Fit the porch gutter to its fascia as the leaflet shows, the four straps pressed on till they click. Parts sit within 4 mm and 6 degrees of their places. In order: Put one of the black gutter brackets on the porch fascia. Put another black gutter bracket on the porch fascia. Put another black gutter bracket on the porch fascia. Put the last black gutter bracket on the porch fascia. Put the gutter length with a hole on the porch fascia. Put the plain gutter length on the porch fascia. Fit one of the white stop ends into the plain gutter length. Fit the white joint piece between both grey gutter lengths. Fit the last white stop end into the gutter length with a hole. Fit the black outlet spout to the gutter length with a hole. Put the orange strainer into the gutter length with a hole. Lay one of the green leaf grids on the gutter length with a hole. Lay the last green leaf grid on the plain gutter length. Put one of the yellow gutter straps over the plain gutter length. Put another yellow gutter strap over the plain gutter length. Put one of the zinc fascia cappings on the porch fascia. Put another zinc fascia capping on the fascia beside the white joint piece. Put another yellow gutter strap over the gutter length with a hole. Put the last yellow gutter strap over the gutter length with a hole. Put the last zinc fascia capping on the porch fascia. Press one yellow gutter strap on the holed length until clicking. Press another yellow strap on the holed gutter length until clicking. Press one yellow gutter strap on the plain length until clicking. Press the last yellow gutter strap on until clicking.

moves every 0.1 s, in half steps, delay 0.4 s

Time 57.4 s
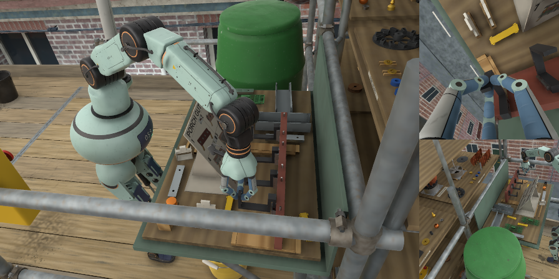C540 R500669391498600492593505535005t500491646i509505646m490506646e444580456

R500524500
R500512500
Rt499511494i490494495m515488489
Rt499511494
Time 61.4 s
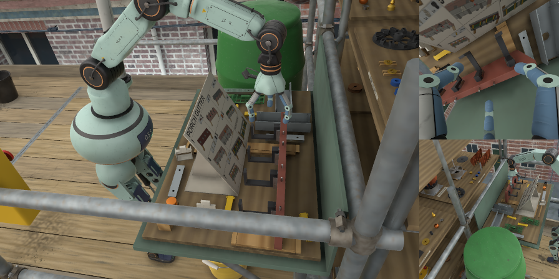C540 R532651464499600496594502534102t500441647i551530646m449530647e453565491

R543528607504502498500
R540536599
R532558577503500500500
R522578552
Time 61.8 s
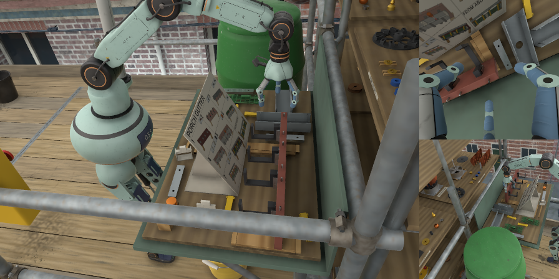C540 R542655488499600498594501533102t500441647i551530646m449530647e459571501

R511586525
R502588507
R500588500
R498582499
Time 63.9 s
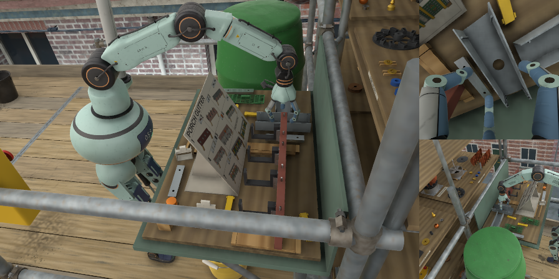C540 R549691506500600500594500533085t500458647i559534647m464521647e472591508

Ri502501500
Ri502501500
Ri502501500
Ri502501500
Ri502501500
Ri502501500
Ri502501500
Ri502502500
Ri502502500
hold
Ri501500500
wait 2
R501508498
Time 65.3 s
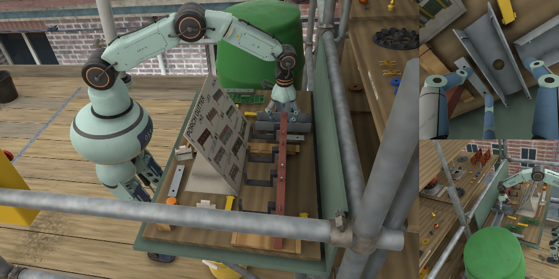C540 R549691506500600500594500533091t500458647i566538647m464521647e472591508

R504516498
R504528498501500498500
R504536498
R501534498
R500522500
R500510500
hold
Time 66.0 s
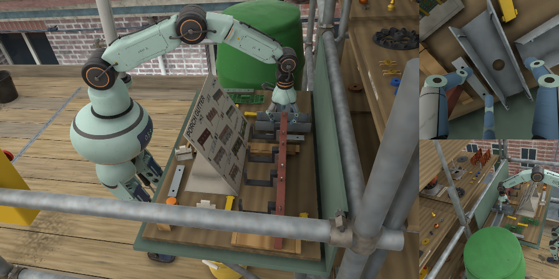C540 R550696506500600500594500533091t500458647i566538647m464521647e473595508

hold
hold
Rt500513500i493496501m509495500
hold
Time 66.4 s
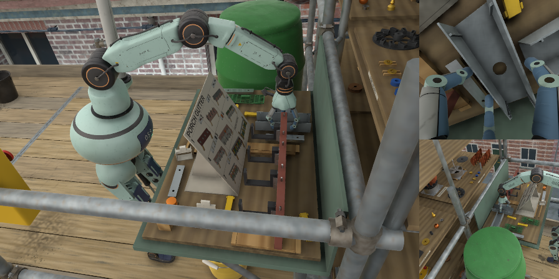C540 R550700506500600500594500533091t500458647i566538647m464521647e474597508

Ri493496501m509495500
Ri494497501m506496500
Rt500502500i494497500
Rt500503500i493496501
Rt500504499m503499499
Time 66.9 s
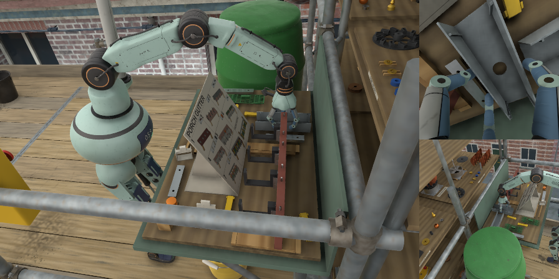C540 R550700506500600500594500533074t500469647i561535647m471517647e474597508

Rt500505499m504499499
Rt500505498m506499499
Rt500505498m506500499
Rt500505497m506500498
hold
R500498500
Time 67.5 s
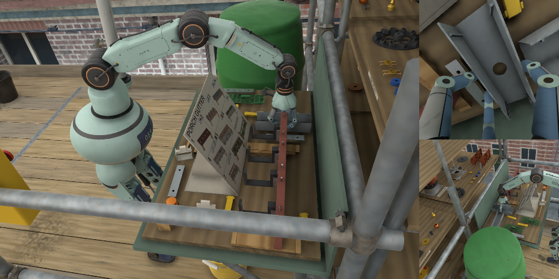C540 R550700506500600500594500533067t500472647i559535647m476514647e474597508

R500486500
R500468500
R500440500
R500414500
R500390500
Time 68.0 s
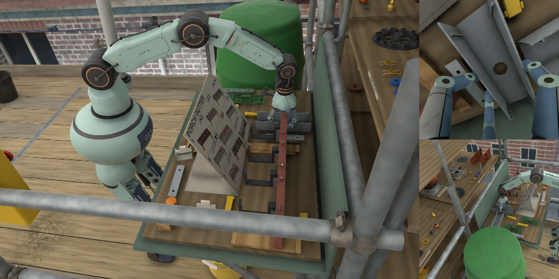C540 R550699506500600500594500533065t500474645i560535647m477514646e474596508

R500380500
R501374498
R498378493500502500500
R489388470500512500500
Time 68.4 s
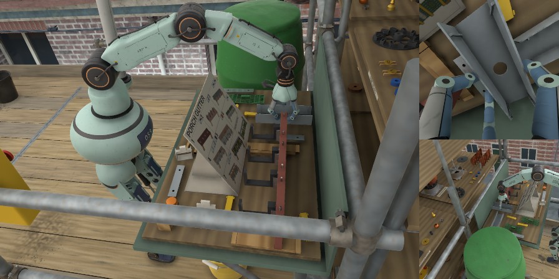C540 R550685506500600500594499533065t500474645i560535647m477514646e470587508

R476404441498524499500
R464434415500536497500
R456460397501546496500
R451474391501550496500
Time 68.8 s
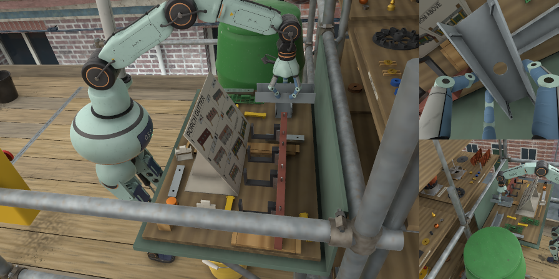C540 R550658505501600500595499531065t500474645i560535647m477514646e464576507

R450478388501550496500
R450484388503550497500
R450490385503550497500
R450498385501550496500
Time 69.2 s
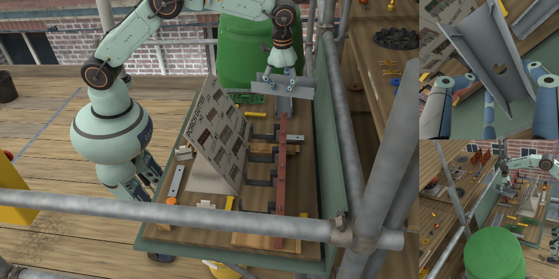C540 R541645485504600500600496503065t500474645i560535647m477514646e454565498

R450506388501550496500
R449514389503550497500
R450522388503550497500
R452530389501548496500
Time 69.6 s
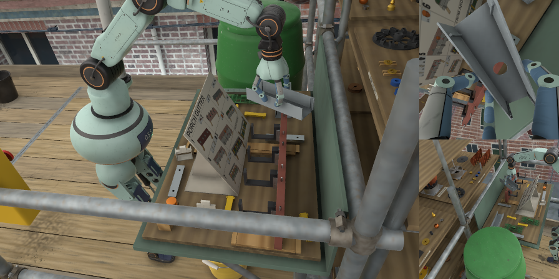C540 R531643461507600500594494465065t500474645i560535647m477514646e447560489

R452534392501548496500
R451538394504548495500
R452540395504546495500
R458540404504542495500
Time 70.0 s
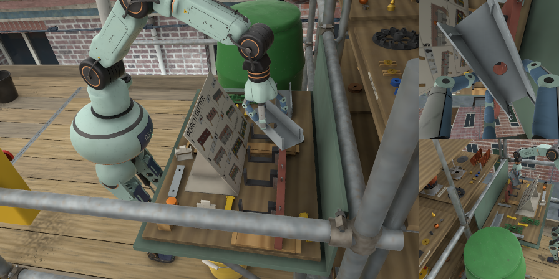C540 R520646436509600499574492433065t500474645i560535647m477514646e443561478

R465536421504536495500
R479534451500522497500
R491528479498508499500
R497516497
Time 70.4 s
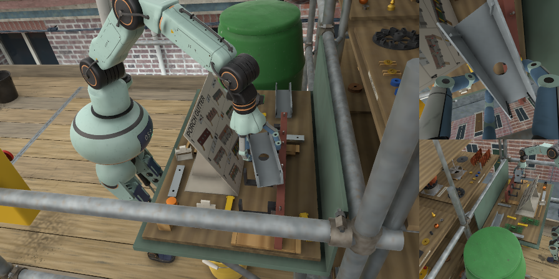C540 R510655413512599499546493412065t500474645i560535647m477514646e440566467

hold
hold
hold
R499506502498502499500
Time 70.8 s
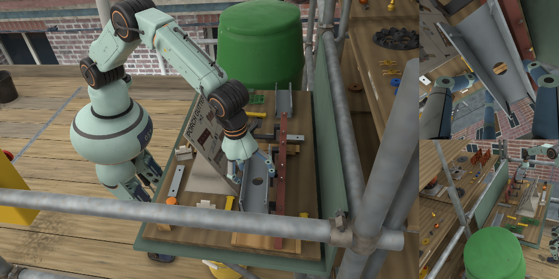C540 R506662404514599498533494406065t500474645i560535647m477514646e440569462

R499512502497502497500
R499512502
R499510502
R497510500
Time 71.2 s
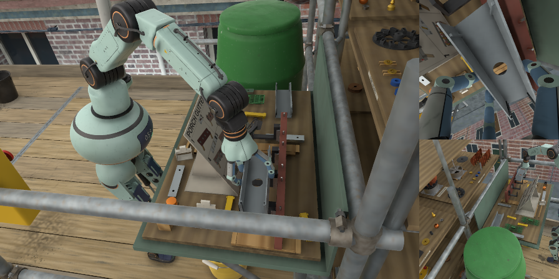C540 R506663404514599497533493406065t500474645i560535647m477514646e440569462

R497508500
R497506500502500501500
R497506500500500503500
R500506500500500506500
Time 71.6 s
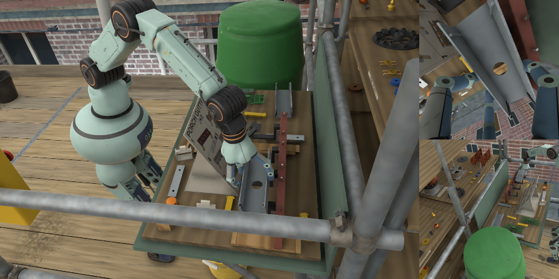C540 R505665404515599496533492406065t500474645i560535647m477514646e440569462

R503506500502500510500
R506508500503500513500
R506510500503500513500
R506512500501500511500
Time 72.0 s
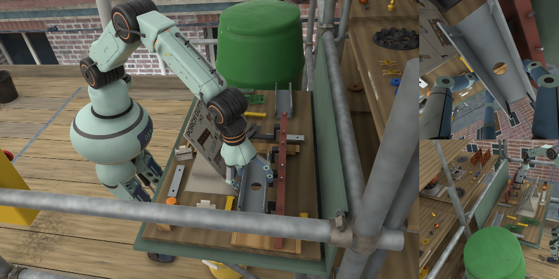C540 R505667404512599497533493406065t500474645i560535647m477514646e441570462

R506516500501500508500
R503520500500500506500
R500526500
R500526500
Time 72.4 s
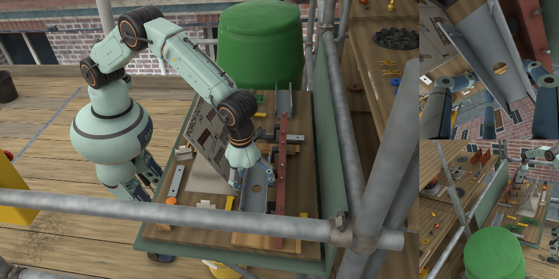C540 R506669404503600499533498406065t500475645i560535647m478514646e445576460

R500524500
R500520500
R500514500
R500508500
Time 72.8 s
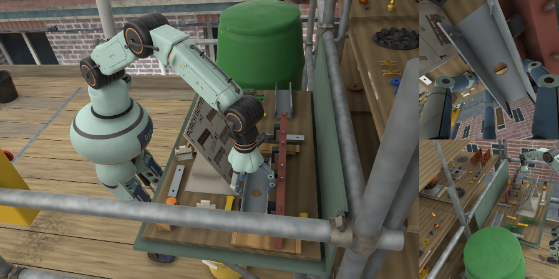C540 R506674404501600499533499406065t500475645i560535647m478514646e447580459

R498506499
hold
hold
hold
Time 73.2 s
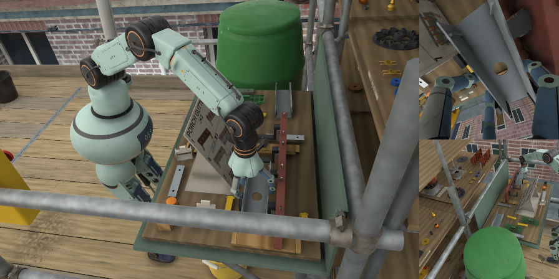C540 R506677404501600499533499406065t500475645i560535647m478514646e447581459

Rt500494504i504502500m496501502
Rt500492504i503502500m494502502
Rt500492504i503502500m492502503
Rt500498501i502502500m497501501
R500500500t500503499i501501500m502500500
Rt500504498m504499499
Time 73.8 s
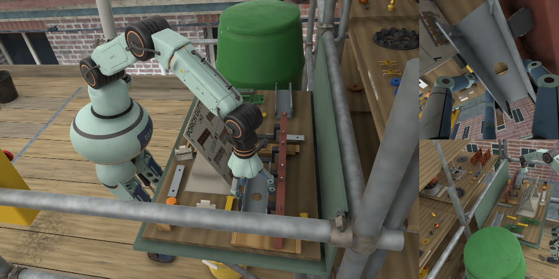C540 R506678404501600499533499406069t500472647i562536647m476514646e447581458

Rt500503498
Rt500502499m502499499
hold
hold
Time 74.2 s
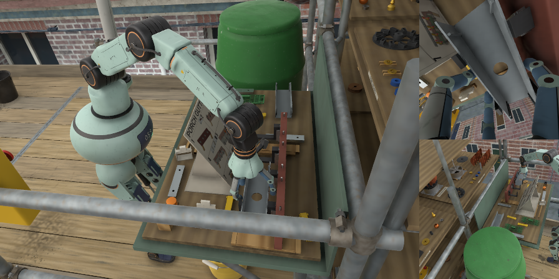C540 R506678404501600499533499406075t500469648i565538647m473515648e448581458

R497488500
R496476502
R497472500
R500474500
R501484498
hold
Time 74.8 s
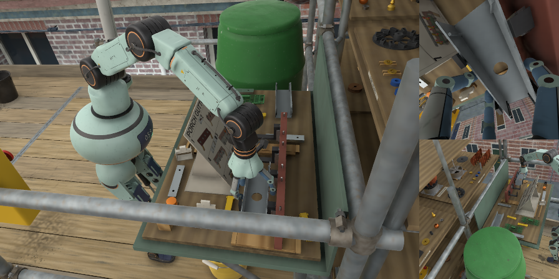C540 R506676404501600499533499406072t500472647i565538647m475514647e447580459

hold
hold
R499488504t500484500i476486500m485509500
R500476513t500471500i485491500m475515500
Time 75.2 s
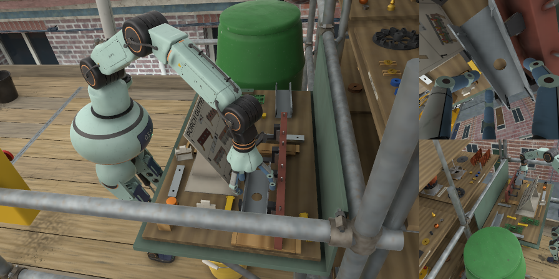C540 R506672404501600499533499406072t500472647i565538647m475514647e446578459

R501474543t500472500i491494499m476514500
R501482577
R502484603500498500500m493504499
R503486615
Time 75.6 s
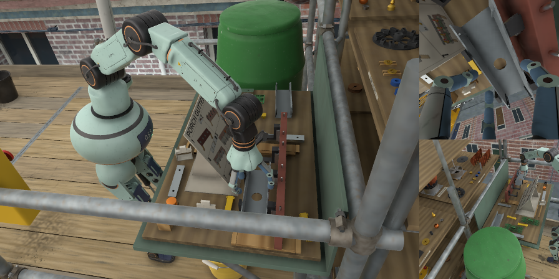C540 R506669405501600499533499406078t500458647i549529648m464521648e446576461

R502486619
R502488619
R502488622
R502488622502498501500
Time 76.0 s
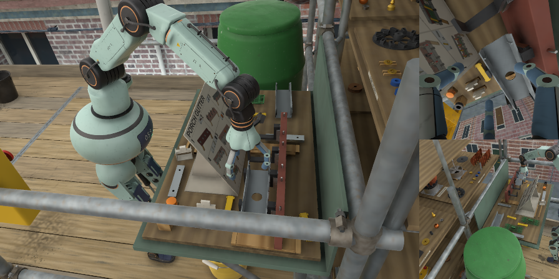C540 R506666425501600498534498406101t500441647i551529647m449529647e444565472

R503490620
R509492620
R516498618
R522504617
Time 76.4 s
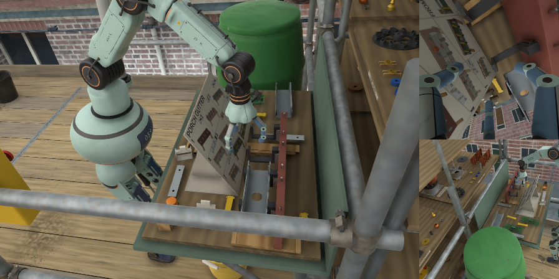C540 R506664452501600498534498406102t500441647i551529647m449530647e441556486

R530508614503498500500
R535514613
R545522611
R552528606
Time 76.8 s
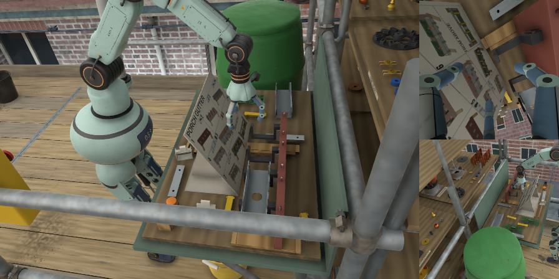C540 R510663478501600498534498406102t500441647i551529647m449530647e440552497

R556534602
R558536599502498501500
R561536595
R561538595
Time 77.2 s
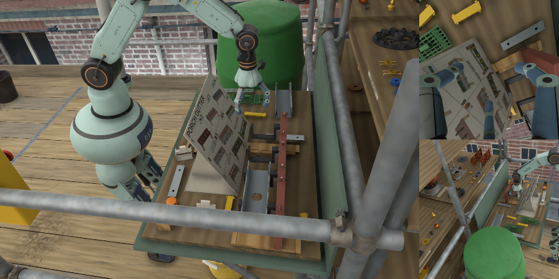C540 R519667502500600499535499406102t500441647i551529647m449530647e447557507

R562540597
R562538597
R564538598
R562538594501498498500
